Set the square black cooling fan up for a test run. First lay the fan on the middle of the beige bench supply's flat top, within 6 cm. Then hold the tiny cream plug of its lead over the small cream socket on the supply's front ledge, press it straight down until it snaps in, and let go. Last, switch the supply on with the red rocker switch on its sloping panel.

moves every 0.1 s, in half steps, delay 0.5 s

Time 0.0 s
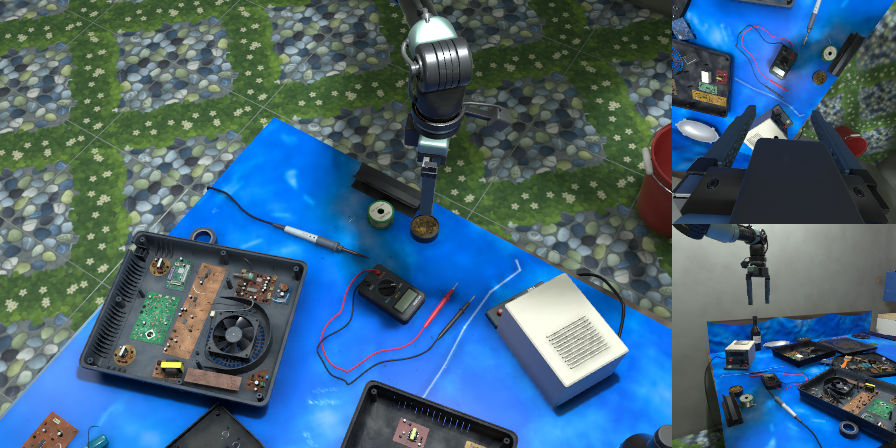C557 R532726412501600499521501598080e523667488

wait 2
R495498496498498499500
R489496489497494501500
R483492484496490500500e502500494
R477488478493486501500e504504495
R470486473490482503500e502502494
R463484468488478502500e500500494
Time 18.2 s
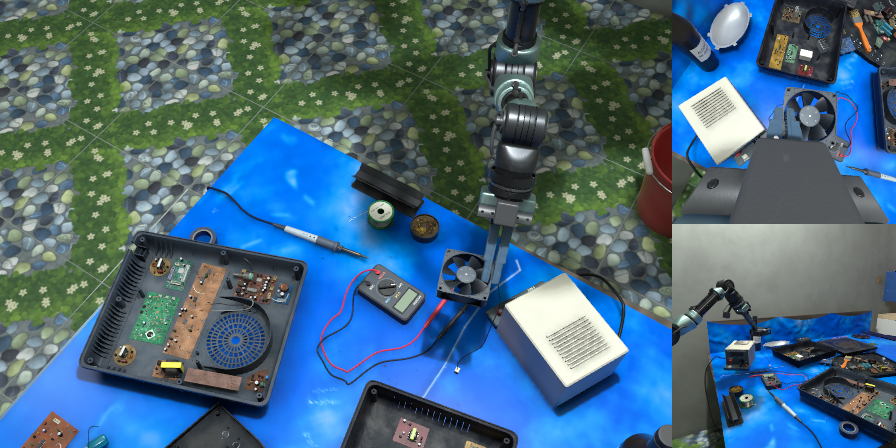C557 R557760392486581443403499523004e579748491

R540524503502442501500
R545518496500440500500
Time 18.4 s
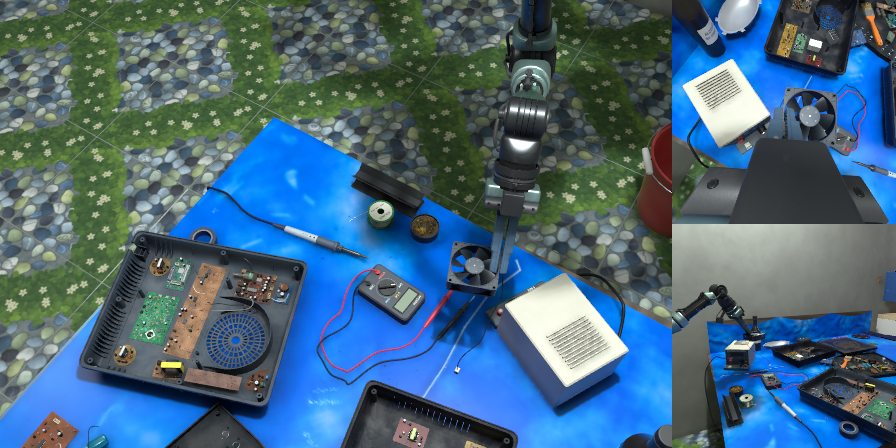C557 R562765399489581442401499517004e589746500

R549512490500440500500
R550510488500442500500
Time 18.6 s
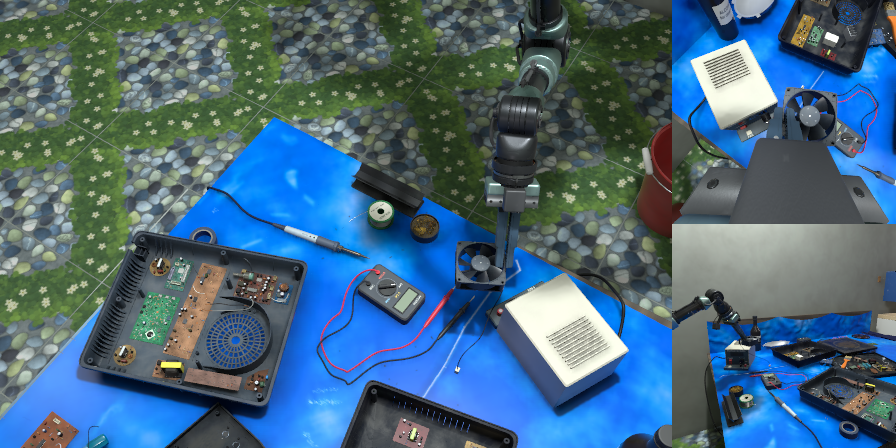C557 R566771404497581441400499503004e594745506

R547508485500446500500
R541508480500452500500
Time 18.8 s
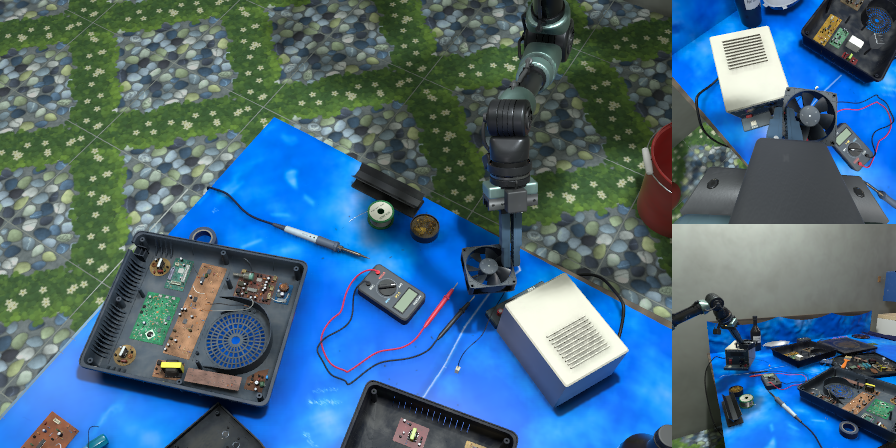C557 R570775405509581442402499483004e594744508

R531508478500460500500
R523508479500472500500
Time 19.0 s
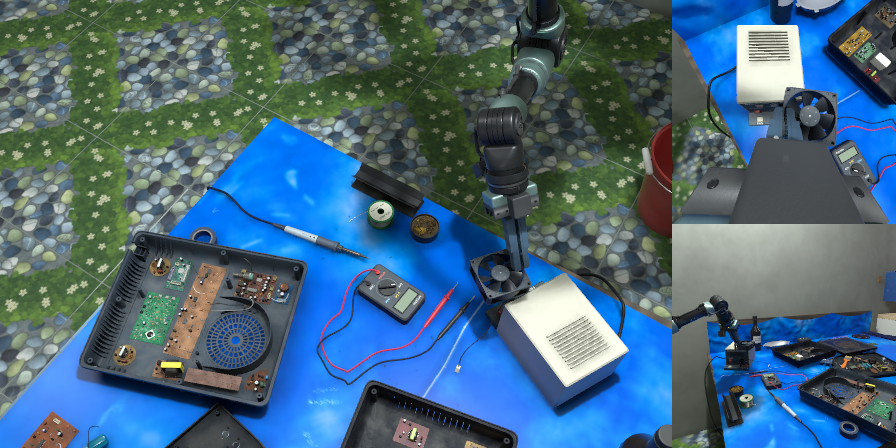C557 R575777405522581446408499460004e591746506

R515506484500482500500
R509506489500490500500
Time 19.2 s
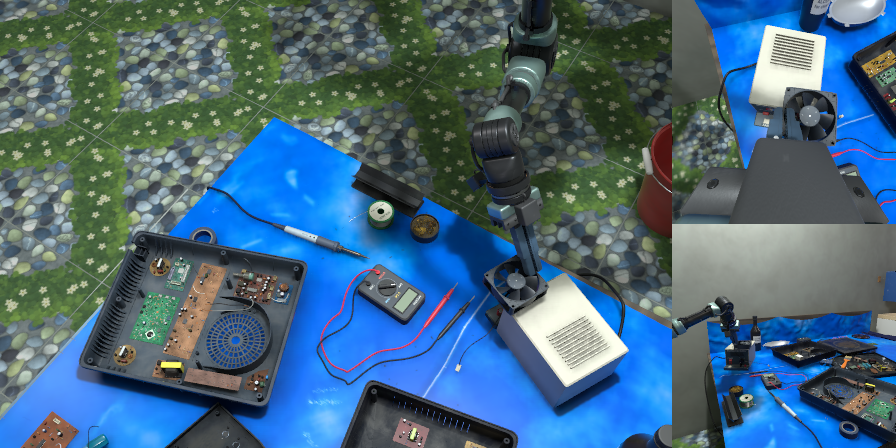C557 R580778404534581453420499441004e586747501

R504506495
R501504498
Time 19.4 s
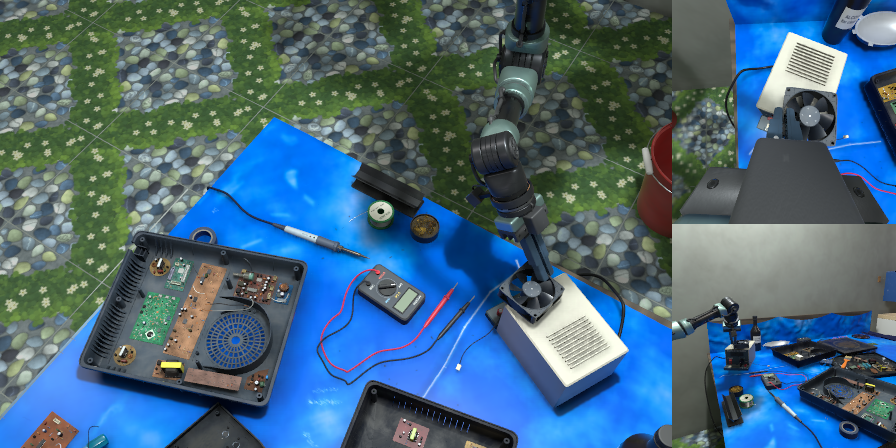C557 R585779402542581460432499426004e581748496

hold
hold
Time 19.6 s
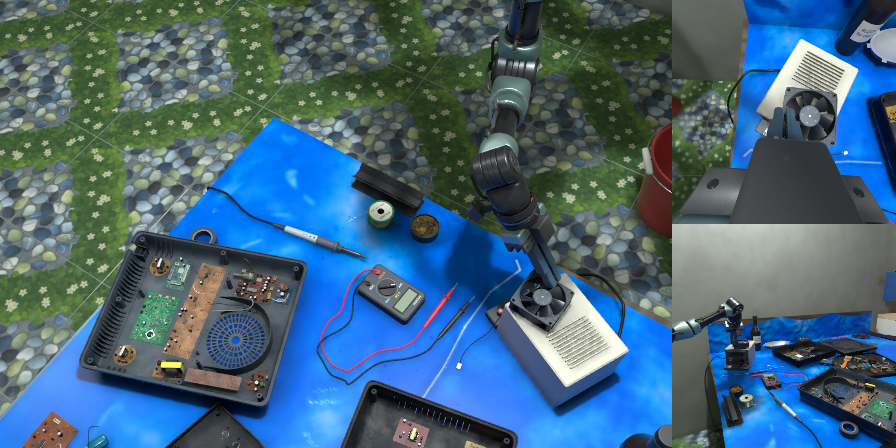C557 R588780399547581465442499419004e577748492

hold
hold
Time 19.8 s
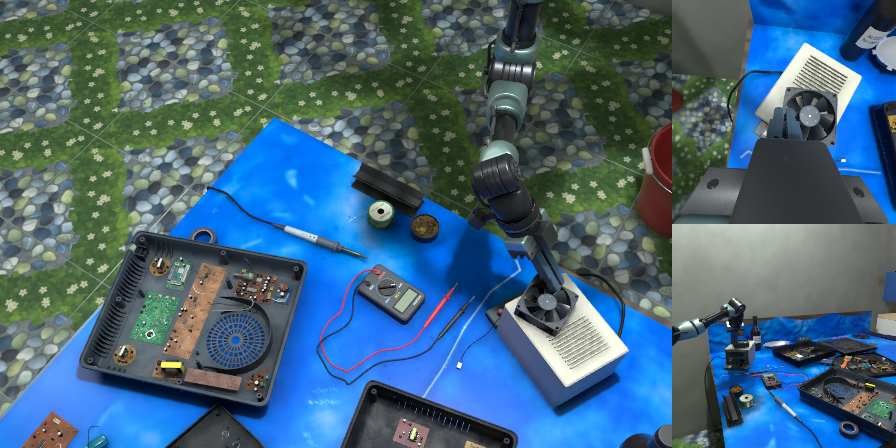C557 R589781398548581468445499416004e575747489

hold
R500502500
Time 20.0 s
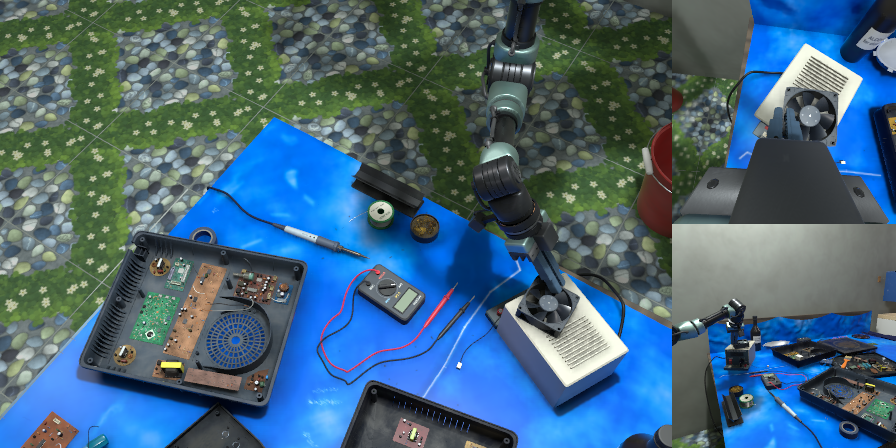C557 R589781398548581468445499416004e576747490

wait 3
R502500501500500500510
hold
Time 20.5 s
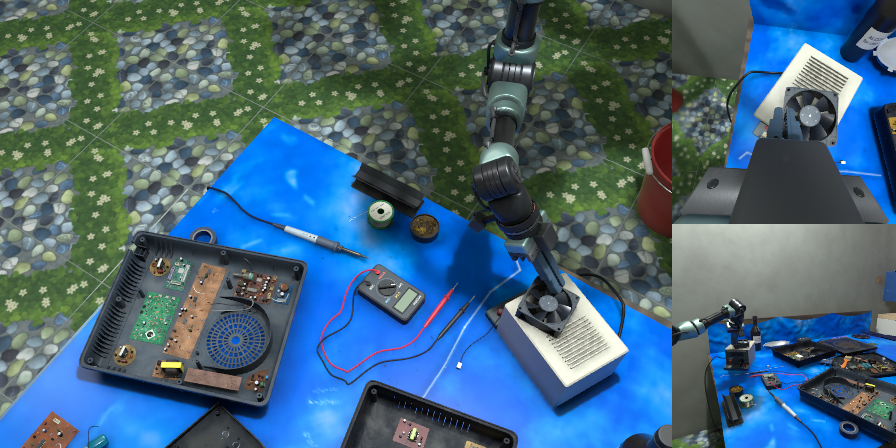C557 R589781398549581468445499416004e576747490

hold
hold
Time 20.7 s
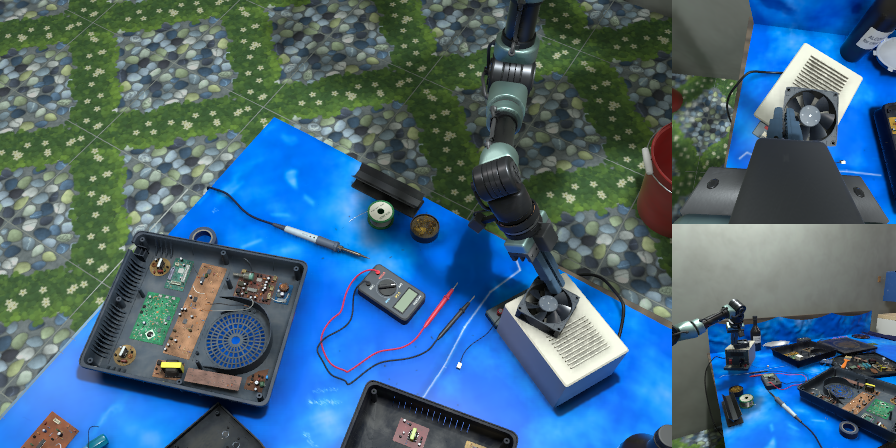C557 R589781398548581467445499416004e576747490

hold
hold
R497496501
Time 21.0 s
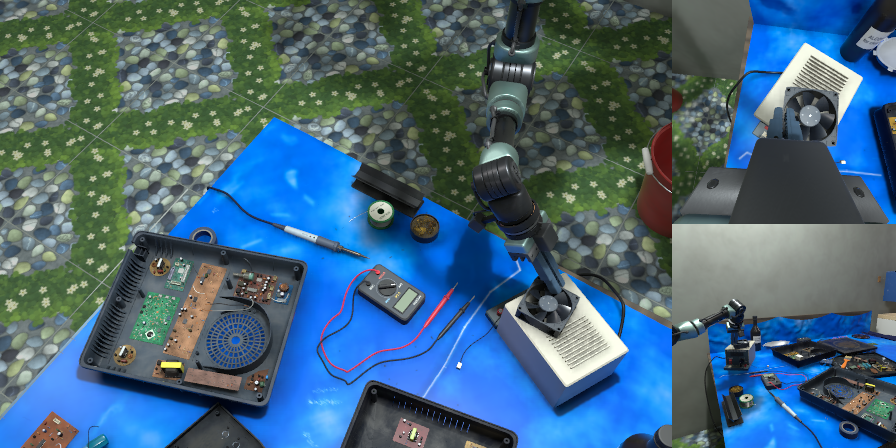C557 R589781398548581467445499416009e576747490

R497488501500500500508
R494478500503502499500
R490470498505508498500
R478468491514524497500
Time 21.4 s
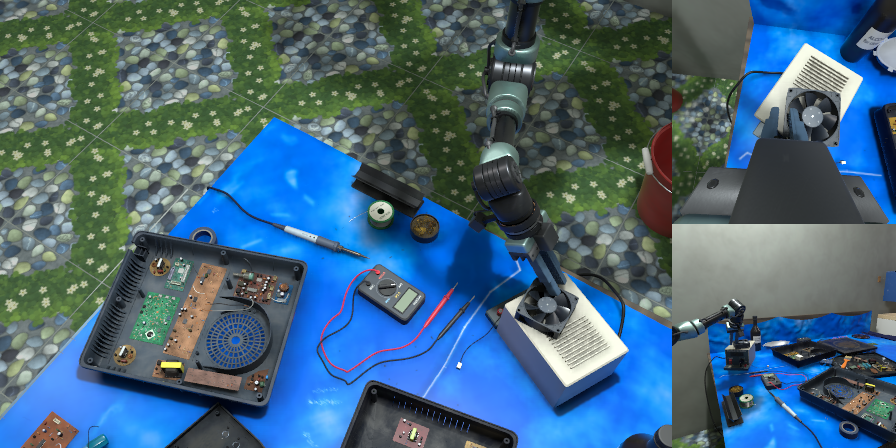C557 R589781398548581467445499416014e576747490

R466472484526540495500
R456482476535556493500
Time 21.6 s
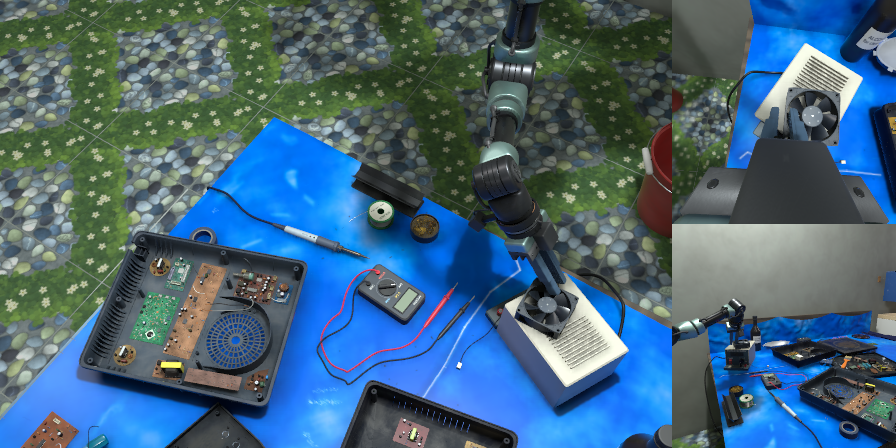C557 R589781398548581467445499416014e576747490

R449492471542570491500
R445498469544578492500
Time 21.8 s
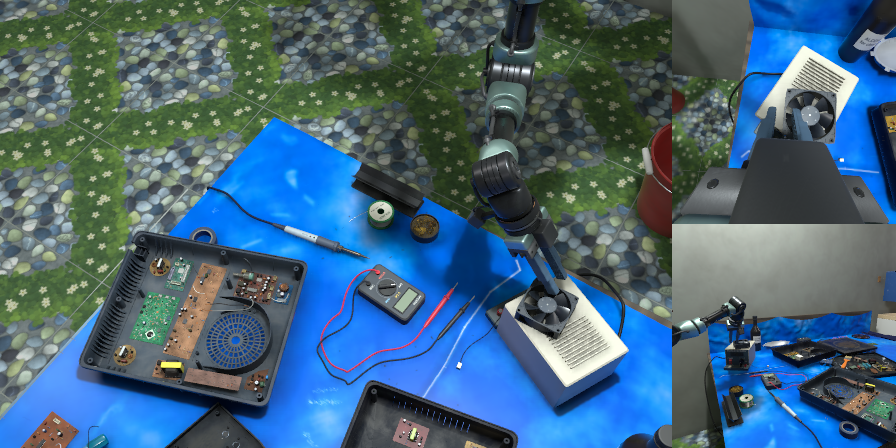C557 R588778398548581468444501417022e575747489

R447502470543582494500
R451506472541584495500
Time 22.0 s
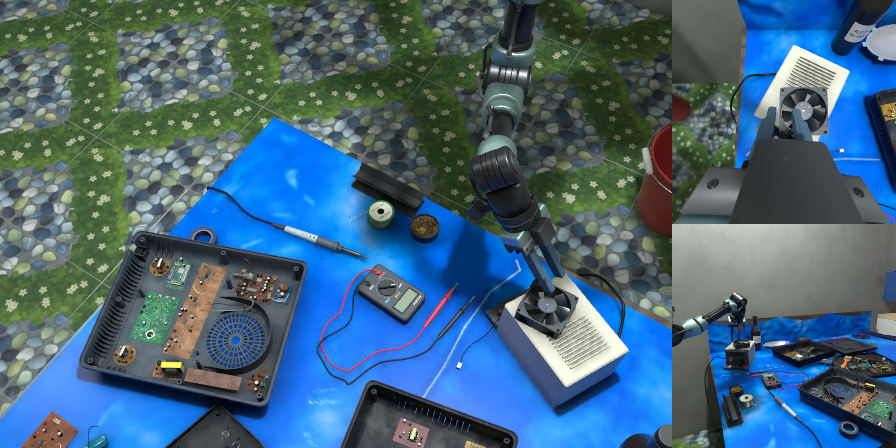C557 R585774397546583468435507425022e573747487

R450512473538586496500
R452520474536588497500
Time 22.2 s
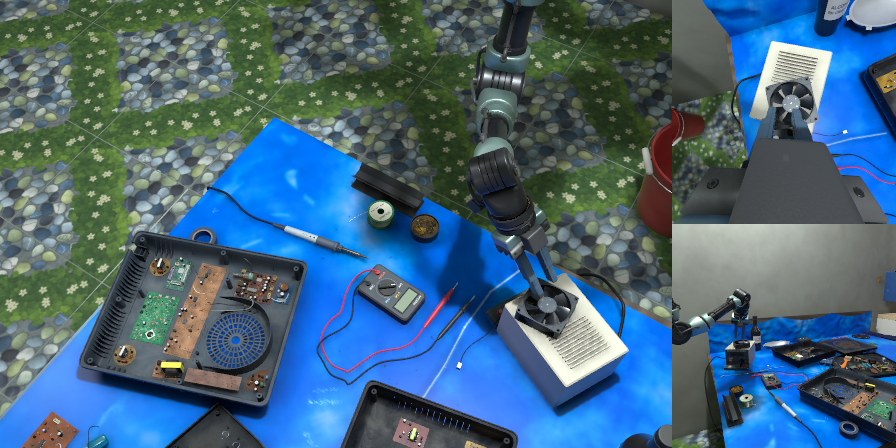C557 R580773394541586470419519444022e569746482

R456528476530588499500
R458542476527590502500
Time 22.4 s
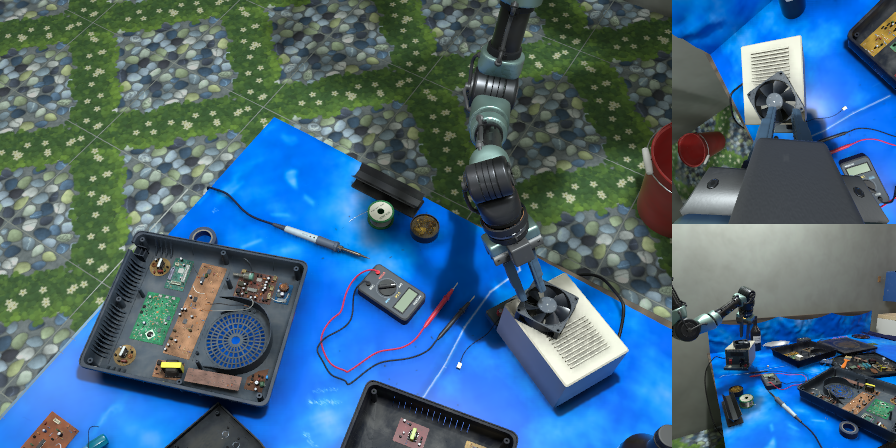C557 R574773390535590474407528475022e565745477

R458554476526590504500
R460560477523590507500
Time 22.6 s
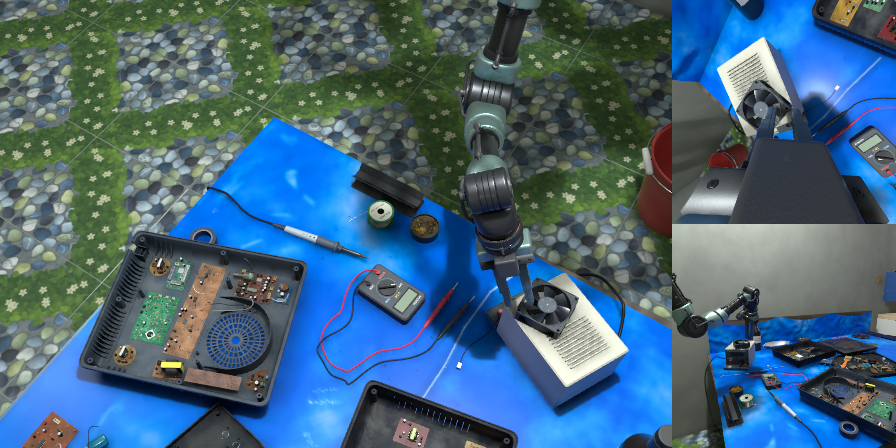C557 R569773387528593478405531510022e562742471

R461564480520592508500
R467564485518592509500
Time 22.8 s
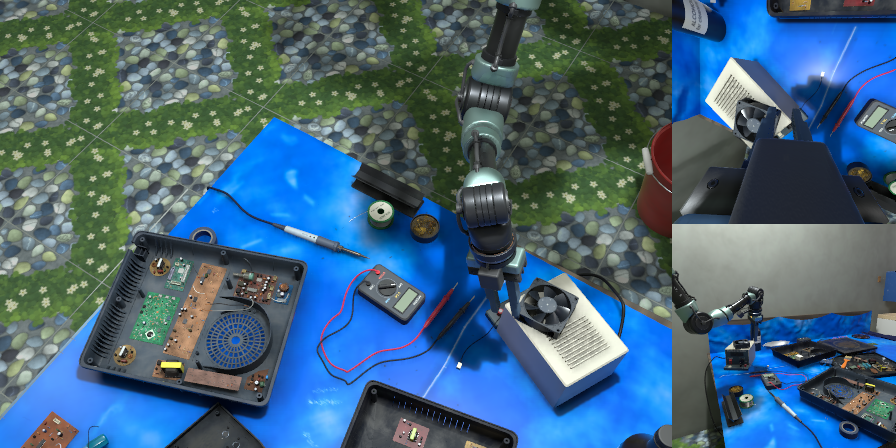C557 R563776384522596483415528545022e560740466

R474562490514590512500
R481556493510582513500
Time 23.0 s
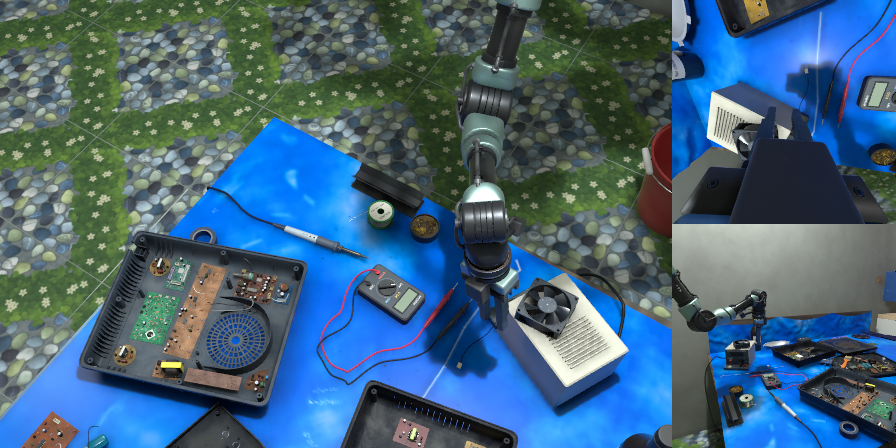C557 R559781381516598487435520573022e560739463

R489548496508570512500
R494534500505550509500
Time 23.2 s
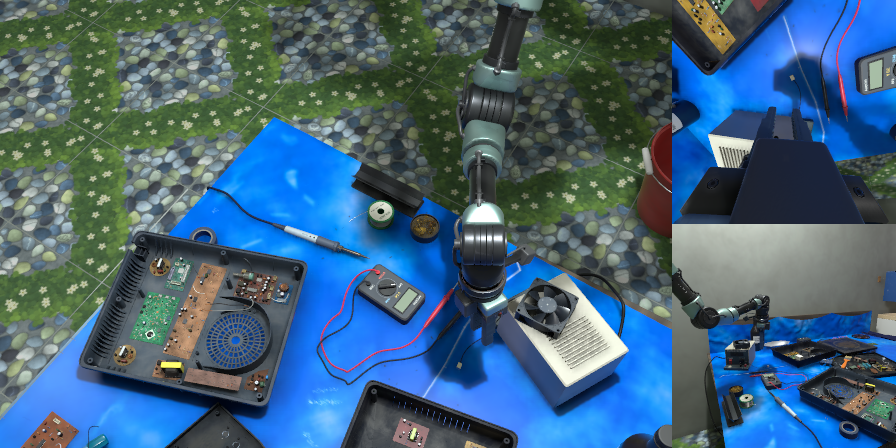C557 R554788379509599491464511593022e560736459

R496520500502530505500
R498508499500514504500
